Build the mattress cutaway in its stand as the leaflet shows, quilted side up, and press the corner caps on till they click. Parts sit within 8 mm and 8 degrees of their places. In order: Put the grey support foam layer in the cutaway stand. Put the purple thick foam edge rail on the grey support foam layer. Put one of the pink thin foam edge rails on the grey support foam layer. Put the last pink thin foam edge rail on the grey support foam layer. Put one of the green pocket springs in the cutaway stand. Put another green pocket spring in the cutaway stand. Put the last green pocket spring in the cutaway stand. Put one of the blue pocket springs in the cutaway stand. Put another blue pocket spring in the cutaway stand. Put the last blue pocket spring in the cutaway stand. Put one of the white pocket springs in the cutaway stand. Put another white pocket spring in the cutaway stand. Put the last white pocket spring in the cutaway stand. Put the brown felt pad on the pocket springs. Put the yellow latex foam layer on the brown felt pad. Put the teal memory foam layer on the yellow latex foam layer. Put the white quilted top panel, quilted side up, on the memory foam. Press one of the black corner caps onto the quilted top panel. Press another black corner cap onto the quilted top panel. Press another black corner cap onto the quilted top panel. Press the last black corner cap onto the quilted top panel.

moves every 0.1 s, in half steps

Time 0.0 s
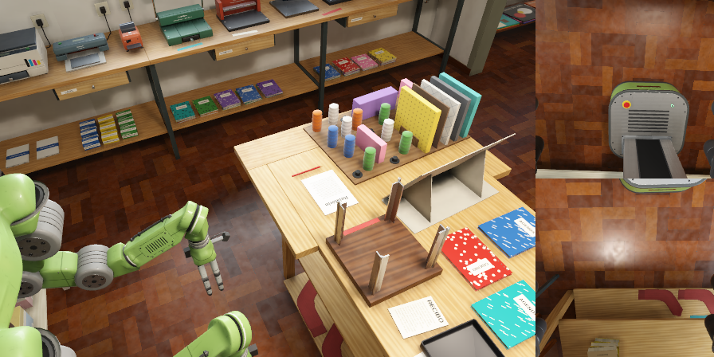C545 R467774342500600500460500591126t518426647i518574647m482574647r482426647e401739313 L438774423500600500540500408126t518574647i518426647m482426647r482574647e367736403

R497498499 L497498499t500499500i500501500m500501500r500499500
R502504496 L498500508502500499500t500494500i500506500m500506500r500494500
R509510489 L499504520508498497500t500488500i500512500m500512500r500488500
R519524475503500501500 L502510542514494493500t500489500i500511500m500511500r500489500
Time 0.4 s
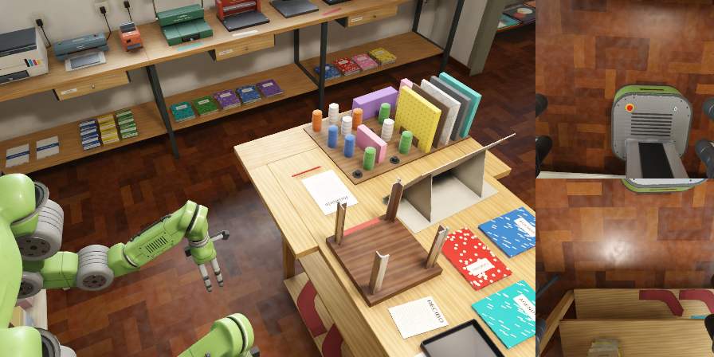C545 R469775341500600500460500591126t518426647i518574647m482574647r482426647e402740313 L438775426501600503541503409113t518565647i518436647m482436647r482565647e367737403

R529538458505500504500 L505514567522490490500t500491500i500511500m500511500r500489500
R533550439505500504500e510516490 L506518590530488487500t500494500i500511500m500511500r500489500e499524503
R529556422507500503500 L507522602533488485500t500495500i500511500m500511500r500489500
R517554411507500503500 L505524606536488482500t500495500i500511500m500511500r500489500
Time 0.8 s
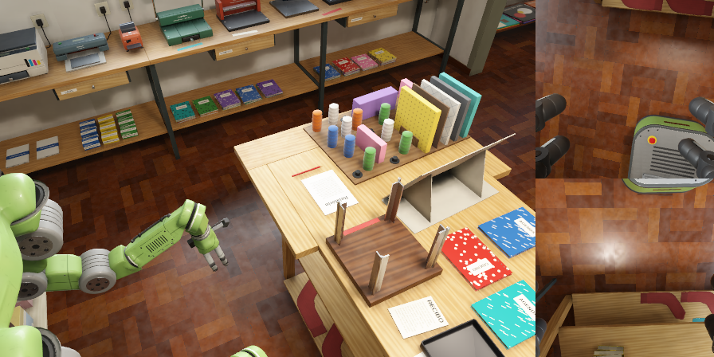C545 R475786328496600505460494591126t518426647i518574647m482574647r482426647e404744312 L439779445509597523549516414091t518556647i518449647m482449647r482551647e366743404

R505548405507500503500 L502522605538486481500t500493500i500511500m500511500r500489500
R494542402507500503500e489508483 L502520605538486481500t500492500i500511500m500511500r500489500
R485540401507500503500 L502522605538488481500t500492500i500511500m500511500r500488500
R480536400506500501500 L499522605538488481500t500491500i500512500m500512500r500488500
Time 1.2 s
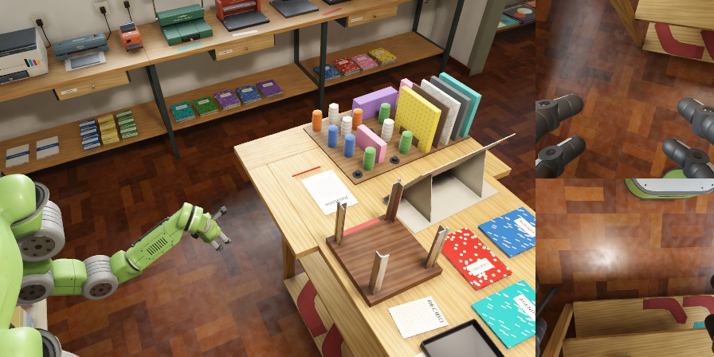C545 R475794310494599510460488591126t518426647i518574647m482574647r482426647e403746308 L440783465516588545558528424071t518547647i518460647m482460647r482539647e364751405

R476534400504502502500 L497520602537490480500t500491500i500512500m500512500r500488500
R469534402504502502500 L493520599537490480500t500492500i500512500m500512500r500488500
R467532402503500501500 L490520599537492480500t500489500i500506500m500506500r500494500
R461532403502500499500 L483520596537492477500t500488500i500506500m500506500r500494500
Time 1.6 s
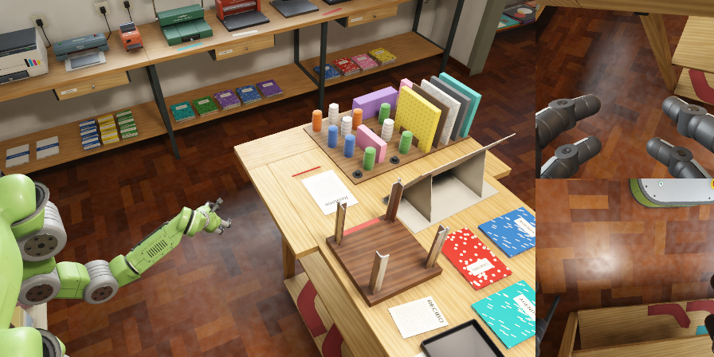C545 R469802288493599515460484590126t518426647i518574647m482574647r482426647e401748305 L439788489523569568569538438044t518534647i518474647m482474647r482526647e361758405

R457530406 L478516592537494477500t500487500
R451530410499500498500 L472514590537496477500t500496499i500509498m500509498r500491498
R445530412495500496500 L465512587536498475500t500488496i500520493m500520493r500480493
R435532419491500494500 L454510582535500474500t500496499i500504499m500504499r500497499
